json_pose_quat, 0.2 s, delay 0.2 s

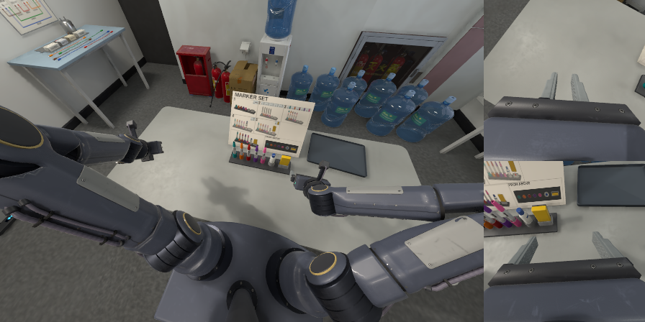R 417 -161 169, 73 1 -68, 1 -100 0, 103. L 370 487 206, 55 27 -79, 44 -90 0, 25. Base. Head 14 56. Camera 40 18 761, 54 14 -83, 24 -97 0
{"right": {"position": [0.417, -0.161, 0.169], "rotation": [0.002, -0.916, -0.005, -0.400], "gripper": 0.103}, "left": {"position": [0.370, 0.487, 0.206], "rotation": [0.073, -0.922, -0.211, -0.317], "gripper": 0.025}, "base": [0.000, 0.000, 0.000], "head": [0.245, 0.977]}

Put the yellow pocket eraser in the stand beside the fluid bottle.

{"right": {"position": [0.410, -0.168, 0.176], "rotation": [0.002, -0.924, -0.005, -0.383], "gripper": 0.110}, "left": {"position": [0.371, 0.487, 0.206]}, "head": [0.243, 0.977]}
